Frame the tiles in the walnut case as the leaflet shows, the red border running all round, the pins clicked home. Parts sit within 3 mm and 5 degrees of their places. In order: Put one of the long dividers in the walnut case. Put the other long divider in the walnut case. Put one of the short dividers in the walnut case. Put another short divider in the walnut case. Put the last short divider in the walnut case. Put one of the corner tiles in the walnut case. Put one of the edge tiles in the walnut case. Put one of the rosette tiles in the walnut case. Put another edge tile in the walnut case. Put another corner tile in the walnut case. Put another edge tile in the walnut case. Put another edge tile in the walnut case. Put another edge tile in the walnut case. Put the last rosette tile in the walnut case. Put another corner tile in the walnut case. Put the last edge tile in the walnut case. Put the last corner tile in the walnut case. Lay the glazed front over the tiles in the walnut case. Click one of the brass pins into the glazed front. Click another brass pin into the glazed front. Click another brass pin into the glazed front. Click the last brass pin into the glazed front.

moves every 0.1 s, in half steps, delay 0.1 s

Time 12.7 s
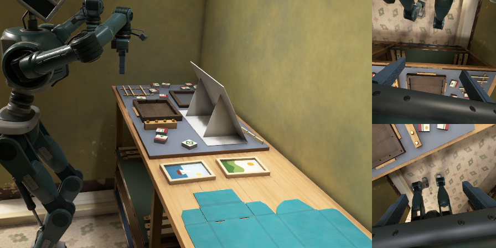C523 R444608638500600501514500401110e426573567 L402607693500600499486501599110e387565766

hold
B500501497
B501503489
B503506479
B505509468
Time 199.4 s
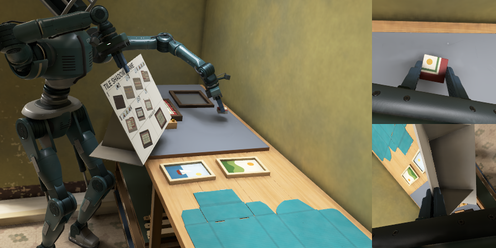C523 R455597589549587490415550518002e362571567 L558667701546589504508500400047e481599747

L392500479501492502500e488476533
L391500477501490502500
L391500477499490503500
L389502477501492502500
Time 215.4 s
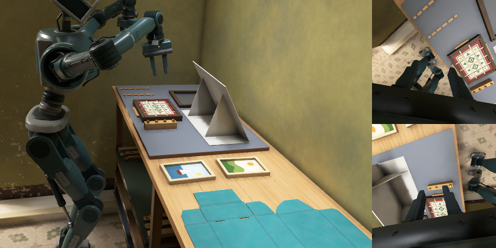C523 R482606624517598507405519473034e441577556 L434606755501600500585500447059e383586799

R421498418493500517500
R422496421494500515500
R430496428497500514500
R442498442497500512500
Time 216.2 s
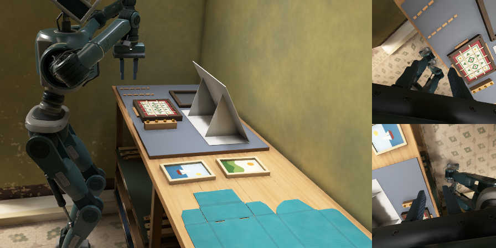C523 R455606597501600501404501472034e420586540 L434606755501600500585500447059e383586799

hold
hold
L504512502500504500472
L508530501500508500500
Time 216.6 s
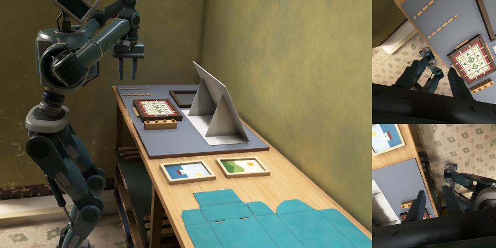C523 R455606596500600501404500472034e419586540 L434606755501600500585500447059e383586799

L516558502500516500500
L524580504500524500500
L529594503500528500500
L529602503500528500500
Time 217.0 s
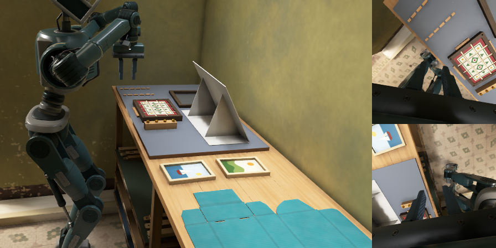C523 R455606596500600501404500472034e419586540 L438620755500600501577500436031e383592800

L531604504500530500500
L531604504501530498500
L531602504501530498500e511510500
L532602502501530498500
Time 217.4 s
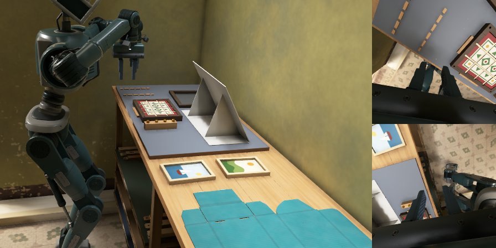C523 R455606596500600501404500472034e419586540 L444643756500600501560501420031e385596801

L534602501499530497500
L537602500498532499500
L545584505500542500500
L558560511501556498500
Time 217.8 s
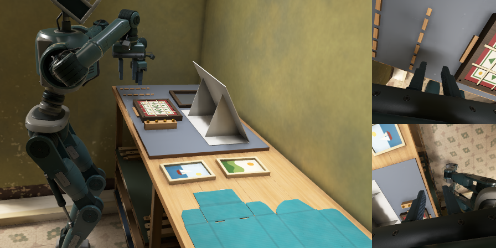C523 R455606596500600501404500472034e419586540 L452665757500600501539500408031e393598800

L577530512501574498500e563490483
L591510511500588500500e575484474
L598498510500594500500e574490472
L599498510498596499500e571496469
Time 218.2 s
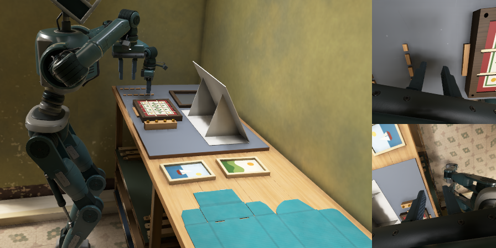C523 R455606596500600501404500472034e419586540 L469671759500600501482501402031e408596795

L597500511498596499500e571500464
L597500511501598498500e570506460
L591500509501592498500e565508457
L583500508500584500500e562508454
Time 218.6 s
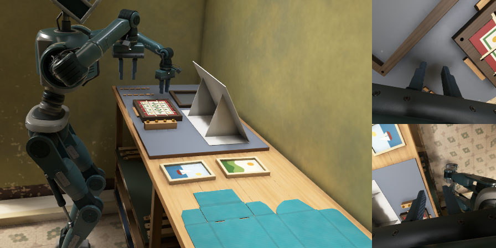C523 R455606596500600501404500472034e419585540 L487671761501600500428500431031e420596788

L562498508500562500500e545510464
L537498504501538498500
L516500502501520498500
hold
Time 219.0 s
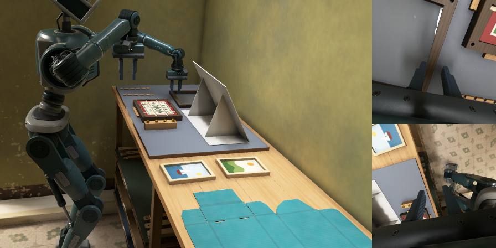C523 R455606596500600501404500472034e419586540 L501671763501600500404501472031e430598780

hold
hold
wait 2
L499500502
hold
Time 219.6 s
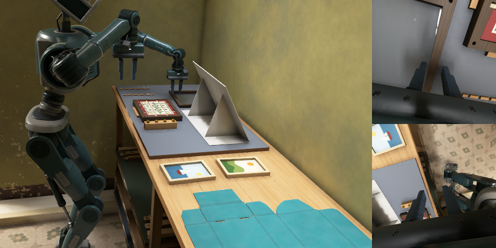C523 R455606596500600501404500472034e419586540 L501671763501600500404501474031e430598780

hold
hold
L500506500
L502516501
L502530501
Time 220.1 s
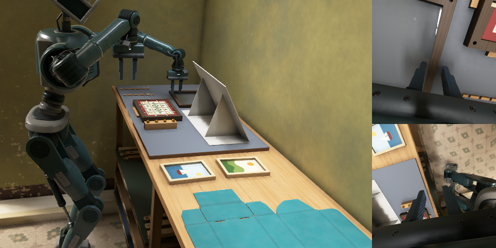C523 R455606596500600501404500472034e419586540 L501673763501600500404501473031e430599780

L502538501
L500534500
L500522500499500502500
L500510500
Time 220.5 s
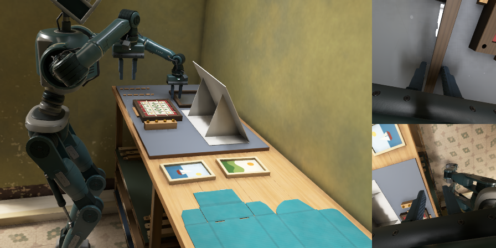C523 R455606596500600501404500472034e419586540 L502679763500600500404500473031e431602780

hold
hold
L500500500501500498469
hold
hold
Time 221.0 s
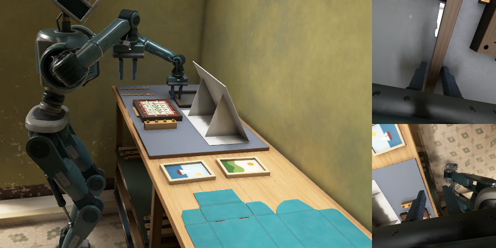C523 R455606596500600501404500472034e419586540 L502680763500600500404500474025e431603779

hold
hold
hold
L502492501
L500482500
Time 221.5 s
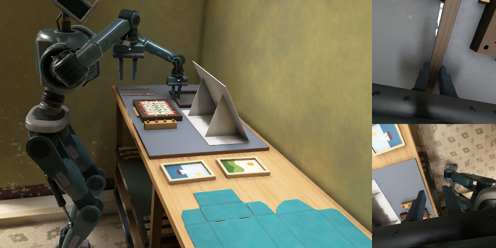C523 R455606596500600501404500472034e419586540 L501680763500600500404500474019e431603779

L493464497
L478446491
L456444482
L433464475501498498500
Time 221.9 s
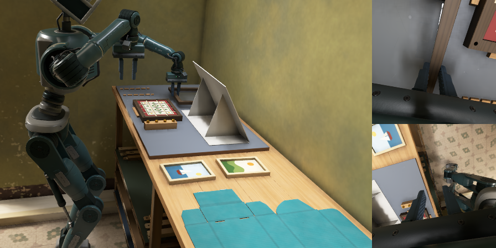C523 R455606596500600501404500472034e419586540 L498672762500600500404500473019e427598783

L420486469
L415496465e447488535
L416498462e452488528
L420498457499498497500
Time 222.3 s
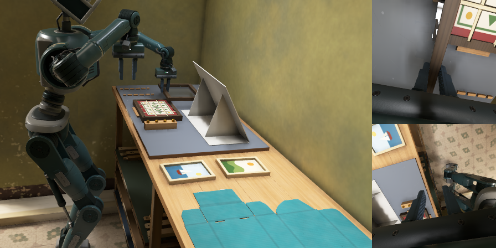C523 R455605596500600501404500472034e419586540 L481669755500600500404500472019e416595791

L423498449
L431498442
L444498432500500500500
L456498424500498500500
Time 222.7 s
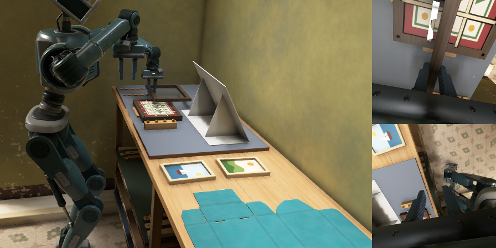C523 R455605596500600501404500472034e419586540 L465669743501600500404501471019e412595793

L467500415
L480498412e556488464
L489498409e563484457
L494498409499498497500e563488450
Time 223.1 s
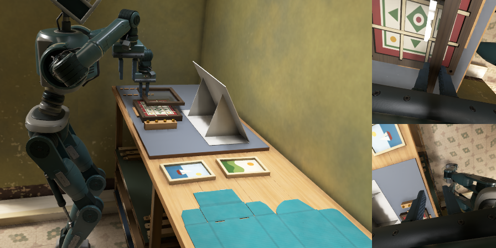C523 R455605596500600501404500472034e419585540 L459669725500600500405500470019e423593786

L495498412e561492445
L495498416
L498498430
L500502452
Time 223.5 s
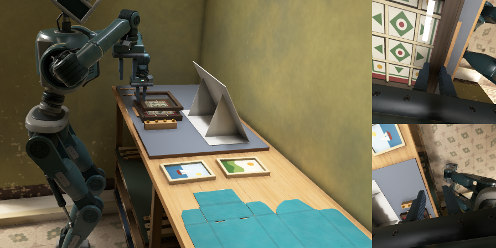C523 R455606596500600501404500472034e419586540 L458669708500600499405500469019e433592776

L500502474
hold
hold
hold
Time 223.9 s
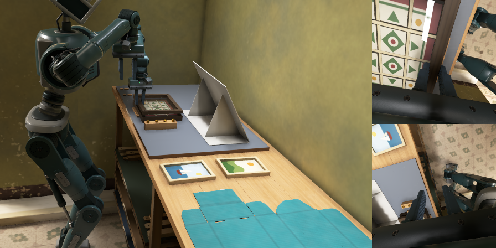C523 R455606596500600501404500472034e419586540 L457669701500600499405500469019e437592771

L501500503
L501504503
L501508503
L500510500
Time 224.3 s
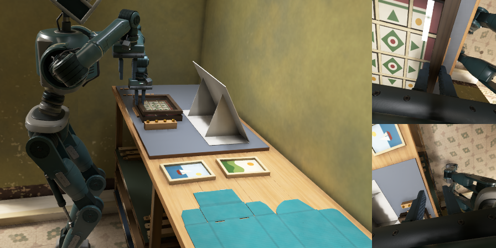C523 R455606596500600501404500472034e419586540 L457670702500600499405500469019e437593771

L500510500502498496500
L500508500
L500506500501500498500
hold
